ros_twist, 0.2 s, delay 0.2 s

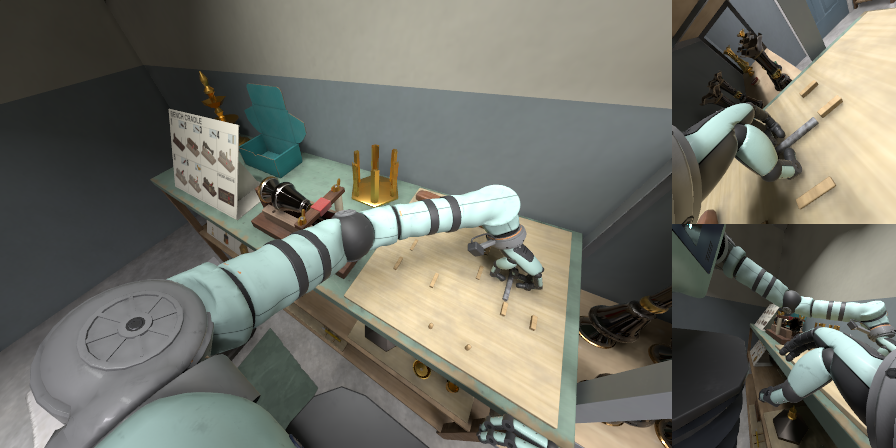R 232 -102 857, -32 72 -62, 57 67 48, 54, tips 13 6 105, 18 72 106, 3 73 106. L 556 -79 809, -8 0 -100, -2 100 0, 10, tips 14 -23 90, 14 -56 92, 5 -36 62. Base. Head 36 38. Camera 161 49 1311, 51 46 -73, 58 -81 -11

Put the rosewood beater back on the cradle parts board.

right_twist: {linear: {x: 0.000, y: 0.000, z: 0.000}, angular: {x: 0.00, y: 0.00, z: 0.00}}
right_gripper: {position: 0.054}
right_thumb: {thumb_x: 0.000, thumb_y: 0.000, thumb_z: 0.000}
right_index: {index_x: 0.000, index_y: 0.000, index_z: 0.000}
right_middle: {middle_x: 0.000, middle_y: 0.000, middle_z: 0.000}
left_twist: {linear: {x: 0.015, y: -0.006, z: 0.250}, angular: {x: -0.23, y: 0.25, z: 0.48}}
left_gripper: {position: 0.012}
left_thumb: {thumb_x: 0.000, thumb_y: 0.000, thumb_z: 0.000}
left_index: {index_x: 0.000, index_y: 0.007, index_z: 0.001}
left_middle: {middle_x: 0.000, middle_y: 0.000, middle_z: 0.000}
cmd_vel: {linear: {x: 0.000, y: 0.000}, angular: {z: 0.00}}
head: {pan: 0.00, tilt: 0.00}
